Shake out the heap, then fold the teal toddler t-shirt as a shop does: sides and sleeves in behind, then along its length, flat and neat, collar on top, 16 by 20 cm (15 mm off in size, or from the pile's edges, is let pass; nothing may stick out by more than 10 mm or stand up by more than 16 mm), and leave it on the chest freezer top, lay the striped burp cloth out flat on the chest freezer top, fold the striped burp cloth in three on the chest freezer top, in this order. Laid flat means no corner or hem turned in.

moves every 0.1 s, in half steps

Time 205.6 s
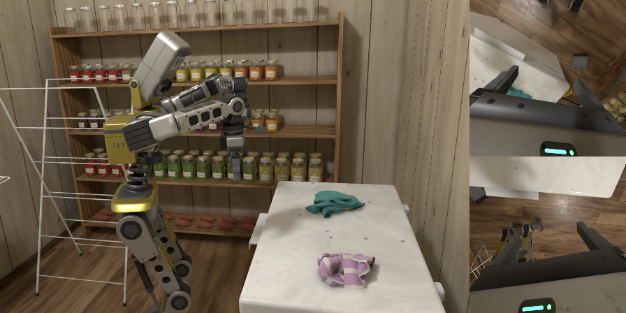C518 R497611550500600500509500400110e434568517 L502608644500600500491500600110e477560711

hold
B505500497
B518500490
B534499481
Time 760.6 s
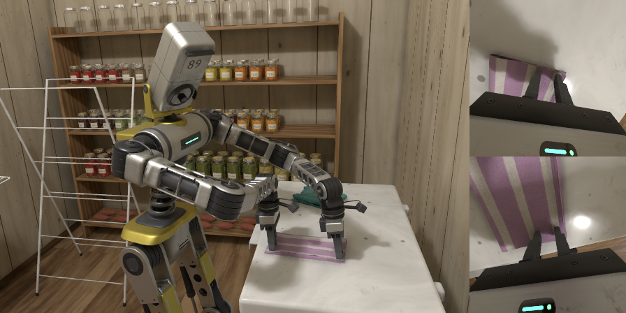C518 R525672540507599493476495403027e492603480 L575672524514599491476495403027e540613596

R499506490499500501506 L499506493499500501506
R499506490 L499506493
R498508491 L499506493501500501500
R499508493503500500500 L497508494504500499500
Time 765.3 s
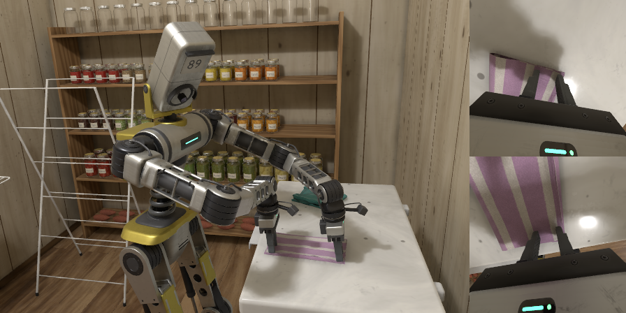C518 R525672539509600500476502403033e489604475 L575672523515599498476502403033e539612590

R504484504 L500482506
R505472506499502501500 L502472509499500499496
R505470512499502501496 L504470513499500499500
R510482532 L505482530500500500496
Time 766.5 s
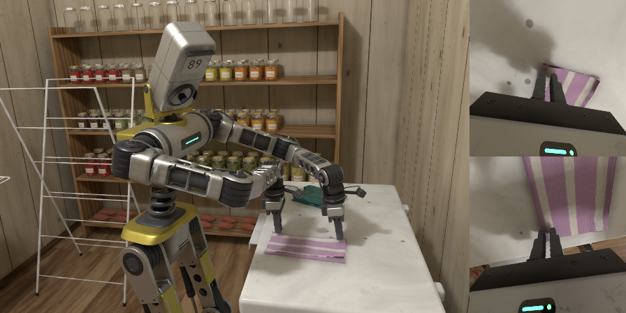C518 R531668560508600498475500403009e497602496 L580668544516599498475501403004e543610612

R501520504500500500497 L500522506
R501520507 L501520507
R501520504 L503518506
R500514503 L503512503
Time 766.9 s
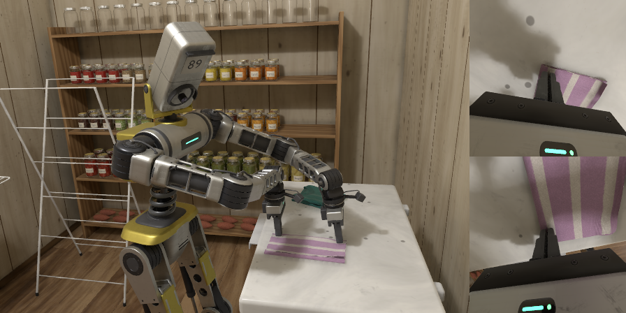C518 R532672561508600498475500403003e497604498 L580672545516599497475501403004e542612613

hold
hold
R500504500
hold
L500504500
hold
R500506500 L500506500
hold
hold
hold
L501508501
hold
hold
L501506501
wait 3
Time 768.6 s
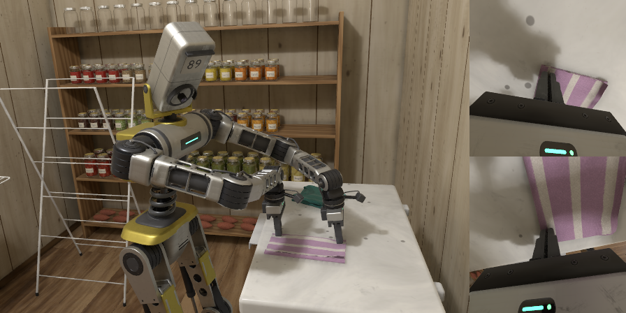C518 R532672561508600498475500403003e497604498 L580672545516599497475501403004e542612612

R501494499501500499509 L500494500500500500508
R500480497504500499517 L500478500499500501516
R500468497506500497500 L500468500
R499466493506502497504 L500464503500502500504
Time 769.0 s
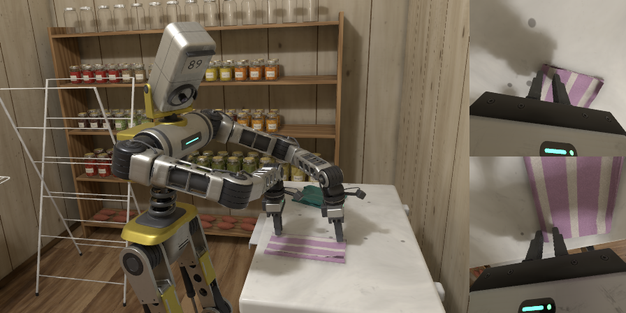C518 R532669561509600500475502403020e497603496 L580669546515599497476501403020e543611613

R500470476506512497500 L495470512500512500500
R500478455507526499503 L492478524501524499503
R499482445506532500500 L490482531502528496500
R499480445506532500503 L488480532502530496503
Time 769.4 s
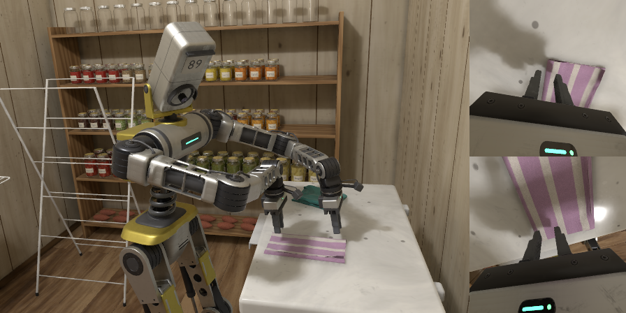C518 R531664554510599504463507407027e495601486 L579664549516599496465501407027e543608620

R500480446507532499500 L488480532500530497500
R499482445507534499504 L490482531500530497504
R499482445507534499500 L490482531502530496500
R499480445507532499503 L490482531502530496503
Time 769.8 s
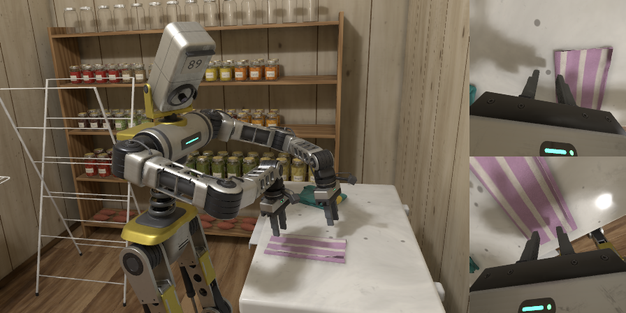C518 R531659541513599506440513421034e490600474 L577659557518598492443504418034e542606629

R500480446507532499500 L490480531500528497500
R499482445506532500503 L490480531500528497503
R499482445506532500500 L490480531502530496500
R497482446507532499504 L490482531502530496504
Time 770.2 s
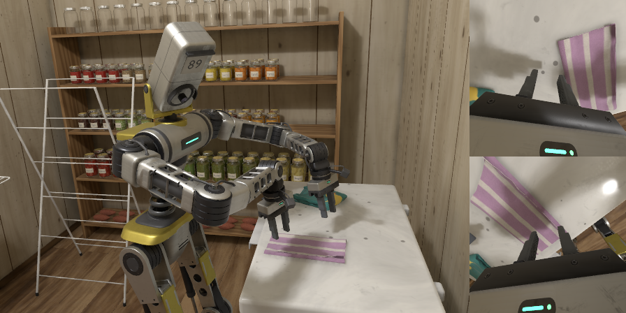C518 R531655529515599508423517438040e483598464 L574655563519598488426506433040e540603638

R497482446507532499500 L490480531502528496500
R500480446508534500503 L488480532501528499503
R502480445507534499500 L488480532501530499500
R499482445507532499503 L490482531500530497503
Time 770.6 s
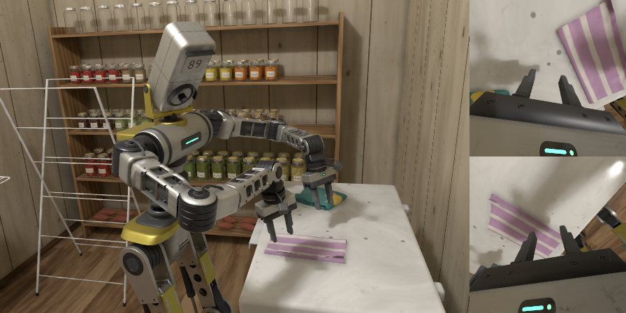C518 R530650518518598509410520460047e476597456 L572650570518597485414508450047e537600646

R499482445506532500500 L490482531502530496500
R500482449506530500500 L489484529502526496500
R500488467504518499500 L495488518500516497500
L498496507500506500500
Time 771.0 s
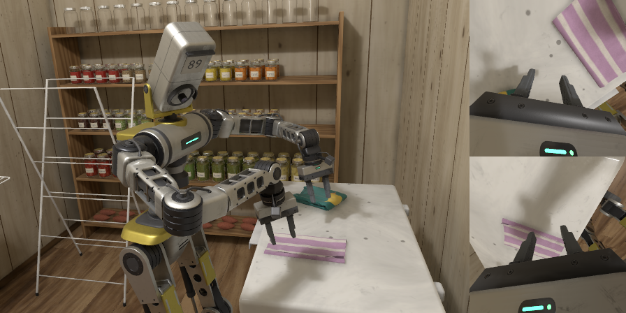C518 R530647508520597510405522479050e469596450 L570647575518597483407511466050e534597652

hold
R500502500499500501500
hold
R500500500
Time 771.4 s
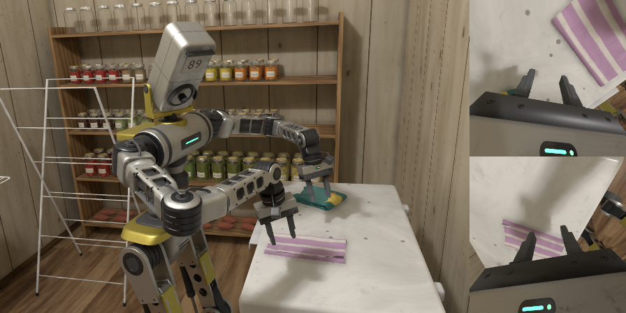C518 R530647507520598510404522480050e469596450 L570647576517597483406511467050e534597652

R499494499500502500515 L497496503500500500515
R488472487503508500500 L482472519501506499500
R475448472503514500528 L464448535503514497524
R468434464504516502500 L454434544503518497500
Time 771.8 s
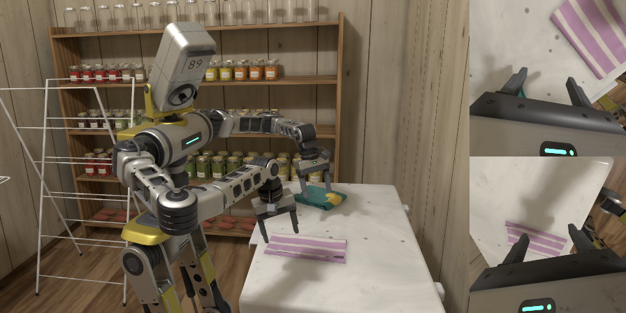C518 R527641505521597510404522485080e466594448 L567641579518597483405512472080e531594656

R468432464503516503515 L455434546503518497515
R471434464503518503500 L457434544503516497500
R469436466503518503515 L455434543503516497515
R468434464504516502500 L454434544504516499500
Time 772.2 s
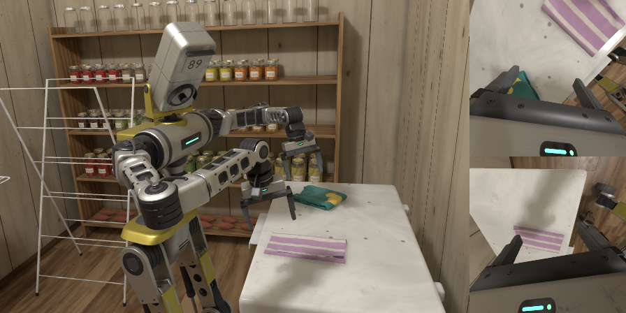C518 R522629498520597509402521497108e458587443 L558629588518597482403515483108e524588666

R471438467504516502500 L458440543504516499500
R481462479 L473462527
L491488508500504500500
hold
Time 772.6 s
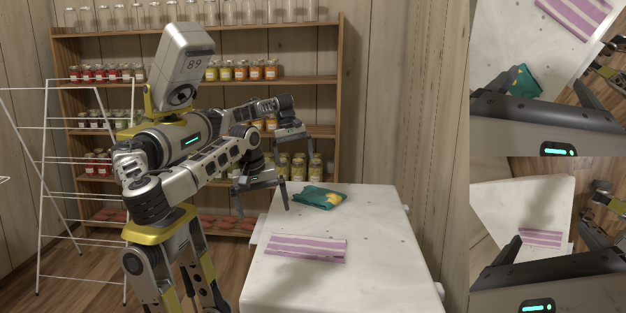C518 R516618493520597510402520506110e453584441 L551618595518597483402517491110e518584670

L503502500
R500500500
hold
L500500500
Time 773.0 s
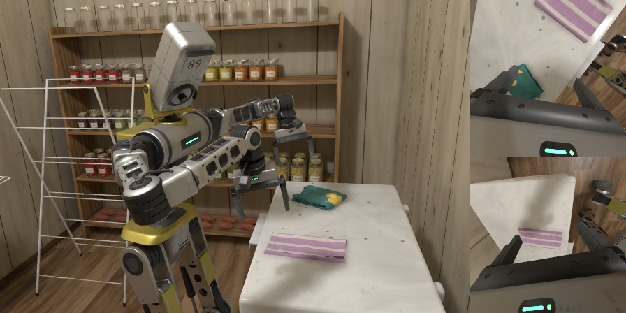C518 R516619493520597510402520506110e453584441 L551619595518597482402517492110e518584670

hold
hold
hold
hold
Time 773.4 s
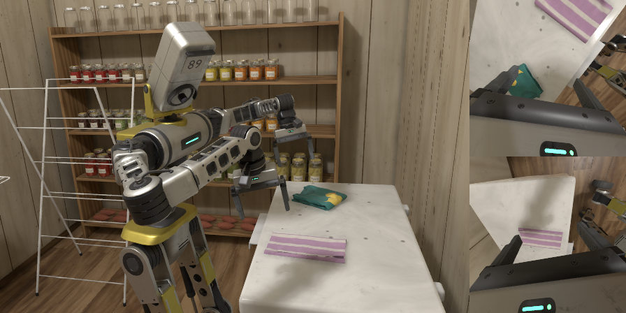C518 R516619493520597510402520506110e454584441 L551619595518597482402516492110e518584670

hold
hold
hold
hold
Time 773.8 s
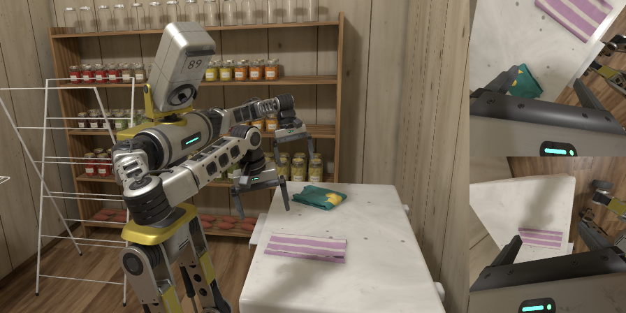C518 R516619493520597510402520506110e454584441 L551619595518597482402516492110e518584670

done
